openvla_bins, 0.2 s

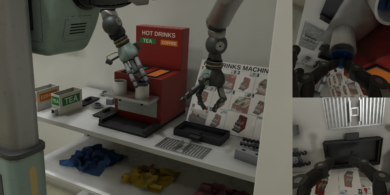R 235 34 1323, -5 95 31, -84 -21 50, 25, tips 0 -22 145, 23 103 129, 0 21 146, -23 103 129. L -19 -83 1416, 48 84 24, 3 -29 96, 6, tips 0 12 144, 23 -78 145, 0 -11 146, -23 -78 145. Base. Camera 576, 2 -95 -30

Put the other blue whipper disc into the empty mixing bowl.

128 128 128 128 128 128 50 128 128 128 128 128 128 128 128 128 128 128 128 127 131 130 128 128 128 0 128 128 128 128 128 128 128 128 128 128 128 128 128 128 128
